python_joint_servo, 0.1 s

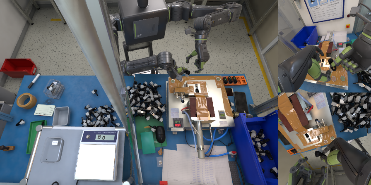R joints 86 9 -63 83 97 -88 149, 447 140 245, -22 90 -38, 13 -35 -93, 0, tips 16 38 124, 17 55 126, 6 45 65, -10 42 58, -22 41 52. L joints 109 62 -81 128 75 -78 90, 451 174 272, 15 -37 -92, -97 -24 -6, 40, tips 16 -9 116, 15 -85 117, 7 -43 74, -10 -40 66, -21 -39 59. Torso joints 445. Base. Camera 862 -201 1014, -41 7 -91, 23 97 -3
right.servo_j([1.497, 0.151, -1.091, 1.450, 1.684, -1.541, 2.606])
right.gripper.move(0.000)
right.move_thumb(0.016, 0.038, 0.124)
right.move_index(0.017, 0.055, 0.126)
right.move_middle(0.006, 0.045, 0.065)
right.move_ring(-0.010, 0.042, 0.058)
right.move_little(-0.022, 0.041, 0.052)
left.servo_j([1.894, 1.075, -1.410, 2.226, 1.301, -1.369, 1.566])
left.gripper.move(0.040)
left.move_thumb(0.016, -0.009, 0.116)
left.move_index(0.015, -0.085, 0.117)
left.move_middle(0.007, -0.043, 0.074)
left.move_ring(-0.010, -0.040, 0.066)
left.move_little(-0.021, -0.039, 0.059)
torso.move(0.445)
base.move(0.000, 0.000, 0.000)

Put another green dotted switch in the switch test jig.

right.servo_j([1.490, 0.127, -1.088, 1.426, 1.687, -1.524, 2.636])
right.move_thumb(0.017, 0.045, 0.122)
right.move_index(0.018, 0.047, 0.123)
right.move_little(-0.021, 0.041, 0.053)
left.move_thumb(0.016, -0.008, 0.116)
left.move_index(0.015, -0.084, 0.118)
left.move_middle(0.007, -0.044, 0.073)
left.move_little(-0.021, -0.039, 0.060)
